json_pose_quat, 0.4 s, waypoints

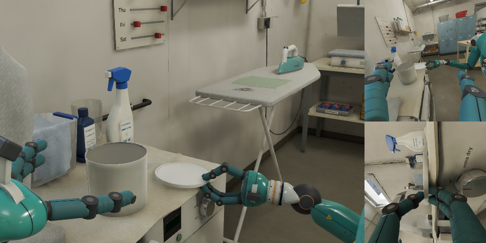R 553 -229 17, 94 33 8, 7 4 -100, 2, tips 0 -9 143, 12 9 144, -12 12 145. L 482 234 229, 11 -99 -7, -97 -9 -22, 126, tips 0 75 145, 12 -74 147, -12 -74 147. Camera 102 562 452, 53 -80 -30, -83 -55 0
{"right": {"position": [0.553, -0.229, 0.017], "rotation": [0.602, -0.551, 0.396, -0.422], "gripper": 0.002, "thumb": [0.000, -0.009, 0.143], "index": [0.012, 0.009, 0.144], "middle": [-0.012, 0.012, 0.145]}, "left": {"position": [0.482, 0.234, 0.229], "rotation": [0.396, 0.486, -0.547, 0.556], "gripper": 0.126, "thumb": [0.000, 0.075, 0.145], "index": [0.012, -0.074, 0.147], "middle": [-0.012, -0.074, 0.147]}}

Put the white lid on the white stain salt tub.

{"right": {"position": [0.550, -0.241, 0.073], "rotation": [0.601, -0.551, 0.394, -0.424], "gripper": 0.000, "thumb": [0.000, 0.006, 0.135], "index": [0.012, -0.001, 0.140], "middle": [-0.012, -0.002, 0.140]}}
